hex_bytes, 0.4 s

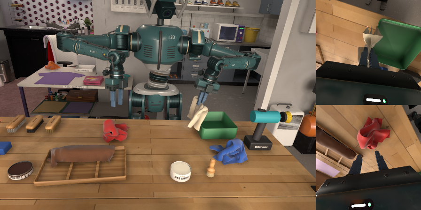R -168 432 918, 1 98 -18, 48 15 87, 39. L 238 444 991, -22 98 -2, 97 22 11, 6. Base. Camera 604, 2 43 90, 100 -6 0

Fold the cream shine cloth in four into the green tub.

800800800800800800A59810A7D8DD9F37FA809F33800800800
